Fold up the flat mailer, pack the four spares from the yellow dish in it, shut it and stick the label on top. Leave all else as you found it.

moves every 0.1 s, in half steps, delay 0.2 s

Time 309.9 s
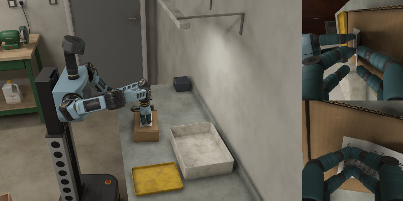C532 R482782631500600500477500597000t518493628i519502626m481504627r481495627e447699569 L482774651503538407499593538012t519515631i519487630m481486631r481515631e411782720

Rt500519490i500475484m500473482r500528482 L499500518t500501500i500501500m500502500r500500499
Rt500518490i500476484m500474483r500526483 L499498530t500491497i500510496m500511496r500487496
Rt500516492i500478486m500476485r500525485 L498496543t500482494i500522490m500523490r500473490
Rt500515492i500480487m500477486r500523486 L498492559t500475489i500531482m500531482r500464482e493496519
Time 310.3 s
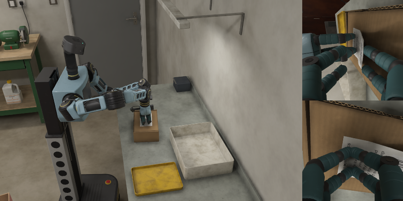C532 R482782631501600500476500597000t518494628i519503627m481504628r481495628e447699569 L482774652503537407499593537023t518523631i519484631m481484631r481523631e411782721

Rt500513493i500481489m500479488r500521488 L497484575t500483493i500520489m500520488r500474487
R498506496t500513493i500483490m500480489r500519489 L495474588t500494498i500505498m500507497r500487494
R498498496t500512494i500484491m500482490r500519489 L496466593t500499500i500501500m500502499r500495497
R497494517t500510495i500487493m500484492r500515492 L495466583t500503502i500497501m500498501r499500500
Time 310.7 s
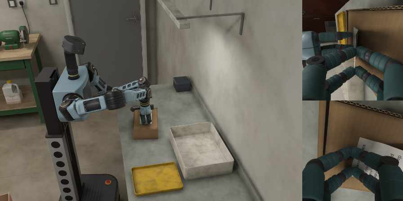C532 R482782631501600501476500597000t518493629i519503627m481505628r481495628e447699569 L481773662503537407499593537000t519510627i519498625m481497626r481509628e410781725

R495494548 L496468565t500504502i500495502m500496501r500503501
R495500564t500510496i500487494m500484492r500515492 L495476544t500505502i500494502m500495502r500505502
R494512550i500488494m500485492 L495486525t500504501i500493503m500493503r500506502
R496518526t500496502i500507503m500504502r500495502 Lt500503501i500493503m500494503r500505502
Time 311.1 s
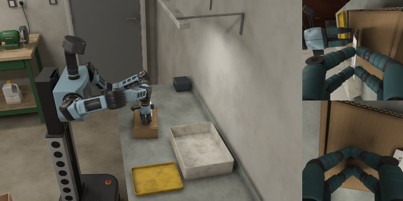C532 R482781636500600500476500597000t518493629i519503627m481505629r481494628e448700574 L481768675503538407499593538002t519513629i519495627m481495627r481511628e409778731

R498520508t500501499i500499500m500497499r500503499 Lt500502501m500495502r500504501
R498514503t500506497i500492497m500491496r500511496 Lt500502500i500496501m500496501
R498502503t500509496i500487494m500487494r500515494 L503500499t500502500r500502500
R497496521t500511495i500486492m500484492r500517492 Li500498500m500498500
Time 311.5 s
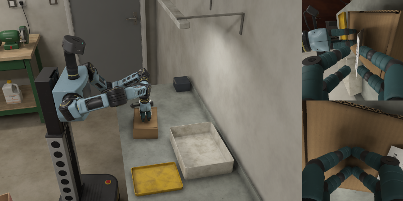C532 R482781640501600500477501597000t518491630i519506629m481505629r481492629e449700577 L480766677503538407499593538012t519517631i519488630m481489630r481516630e410778732

R497494552t500510496i500487493 Lt500499500
R495500564t500509496m500486493r500515493 Lt500497499i500505498m500505498r500495498
R494510550t500508497i500489495m500487494r500514494e504510549 Lt500494498i500509497m500509497r500491497
R494518522t500497502i500506503m500505502r500497502
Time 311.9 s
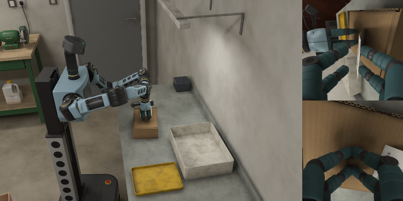C532 R482781644500600500477500597000t518493629i519504628m481504629r481494629e449701579 L481767677503538407499593538016t519518631i519486630m481486630r481518630e410778732

R497520505 Li500505499
R498522499t500498501r500497502 Lt500500501i500500501m500500501r500500501
R498522499m500505502 L503502499i500498501m500498501r500503502
Ri500504502m500506503r500497503 Lt500501501i500497502m500497502r500504502
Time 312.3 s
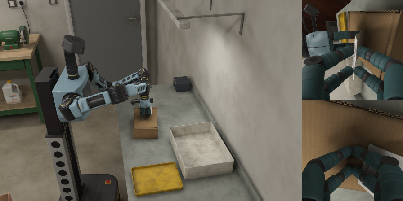C532 R482781650501600500477500597000t518492630i519507630m481505629r481492629e450701585 L480766677503538407499593538002t519513629i519494627m481494628r481510628e410777732

Rt500497502r500496503 Li500497502
Ri500505502m500507503 Lt500501501m500497502r500502501
Rm500508503r500495504 Li500498501
Ri500506502m500509503
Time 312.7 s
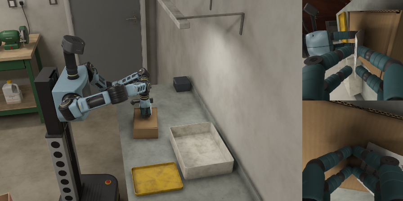C532 R482781650501600500477500597000t518492630i519507630m481506629r481492629e449701586 L481766677503538407499593538006t519514630i519491630m481492629r481513630e410777731

Rt500496502i500506502r500494504
Rm500509504 L502500501i500499500m500499500r500501500
Ri500506502r500493504 L503502502
Rt501495502 Li500499500
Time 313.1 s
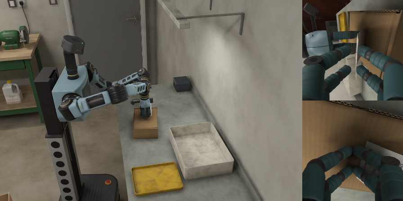C532 R482781650501600500477500597001t518492631i519509631m481508630r481492630e449701586 L481766677503538407499593538008t519515631i519490630m481490630r481514630e410778731

Rm500509504r500493504 Lm500499500
R502500501500500500500m500510504r500492504 Lt500501500
hold
Rm500510503
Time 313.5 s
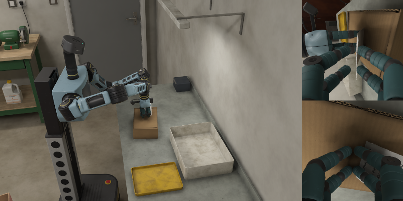C532 R482781650501600500477500597003t519491631i519510631m481508630r481492630e449701586 L481767677503538407499593538009t519515631i519489630m481489630r481515630e410777731

R500504496i500498500m500508502
Rt499501499i500496499r500494502
Rt499503499m500505501
R497512494501498503500m500504501r500495501 L497500498
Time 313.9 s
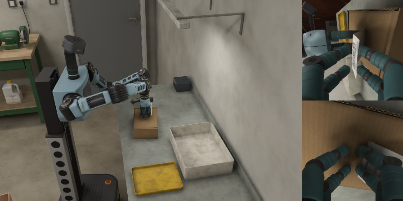C532 R482781651502600500477501597010t519487633i519514632m481513633r481489632e449701586 L481767678503537407499593537010t519515631i519489630m481489631r481515630e410778732

R495522492500498504500t500502499m500503500 L495500497
R495526492m500502501
R495526492500498504500m500501501
hold
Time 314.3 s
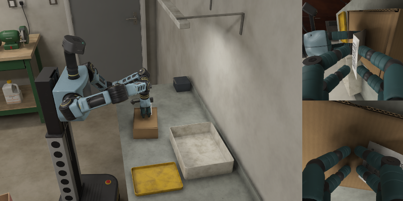C532 R482781651502600501477500597004t518490631i519510631m481514632r481489632e449701585 L481767678503537407499593537010t519515631i519489630m481489631r481515630e410778732

Rm500500501r500496502
Rm500499501
hold
Rm500498501r500497502
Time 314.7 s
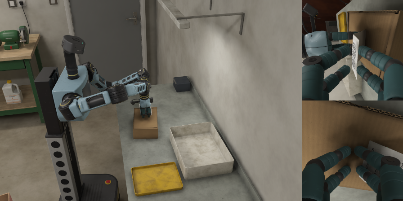C532 R482781651502600501476499597004t519490631i519510631m481513632r481489631e449701585 L480767678503537407499593537010t519515631i519489630m481489631r481514630e409778732

Rm500497501
Rm500497500 L500498496
Rm500496500r500498502
hold
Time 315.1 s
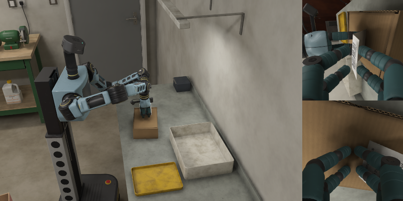C532 R482781651502600502476499597004t519490631i519510631m481513632r481489631e449701585 L480767678503537407499593537010t519515631i519489630m481489631r481514630e410778732

Rm500495500r500499502 L500500496
hold
Rm500494499
Rm500493499r500500501
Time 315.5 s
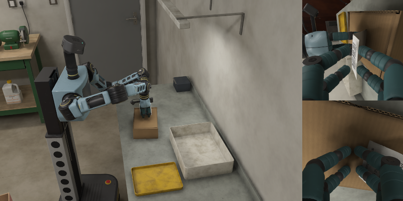C532 R482781651502600502476499597004t519490631i519510631m481513632r481489631e449701585 L480766677503537407499593537010t519515631i519489630m481489631r481514630e410778731

R495522492t500496500i500504500m500497499r500495501
R497508494496502507500
R498492492496504507500m500498499r500495501 L501498498
R499476486497504505500r500495501 L499490497
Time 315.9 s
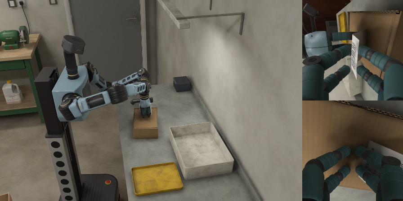C532 R482781651502600501476499597009t519487631i519512631m481512631r481488631e449701585 L480767677503537407499593537010t519515631i519489630m481489631r481514630e410778731

R497462473m500499499r500495501 L498482496
R495458449m500502500r500499500 L494472494
R495464425r500502499 L494470487
R497470410 L498478464
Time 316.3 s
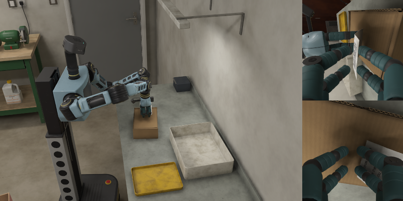C532 R482776647500600500478500597011t519486631i519514631m481511631r481484632e449699582 L481764677503538407499593538010t519515631i519489630m481489631r481514630e410777732

R499474404m500502500 L501488440
R499474404m500501500 L502496422500502500500
R497476410 L499500418e520508463
R497482438 L500500417500502500500
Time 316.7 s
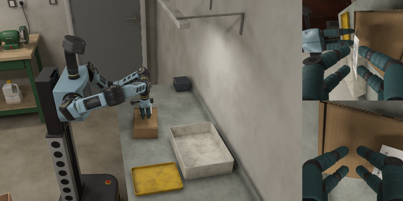C532 R482772634500600500478500597011t519486631i519514631m481513631r481486631e446696572 L481762671503538407499593538010t519515631i519489630m481489631r481514630e412777731

L499500423500502500500
R499498490 L498500448
L498500476
L499500495
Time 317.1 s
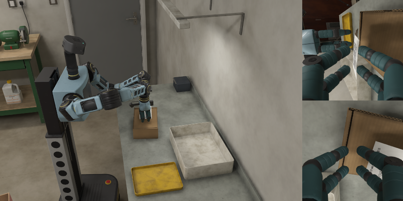C532 R482769624499600500478500597011t519486631i519514631m481514631r481486631e443694562 L481762656501538407499593538010t519515631i519489630m481489631r481514630e416778724

hold
hold
hold
hold
